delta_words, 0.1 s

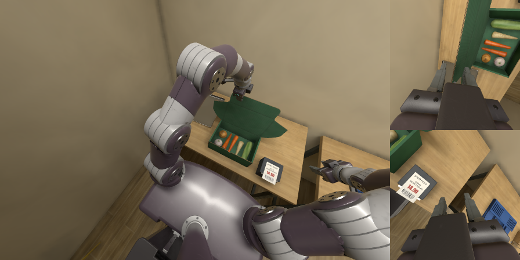R 584 618 165, 22 87 44, 86 -38 32, 45. L 249 502 517, 32 88 35, -44 46 -77, 42. Base. Camera 887, 0 86 51, 100 0 0

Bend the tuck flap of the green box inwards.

R left 16 up 6 away 38 tipaway 3 ccw 5 tipleft 7 L left 3 down 36 near 5 tipaway 2 cw 1 tipright 2 close 10 B500500500
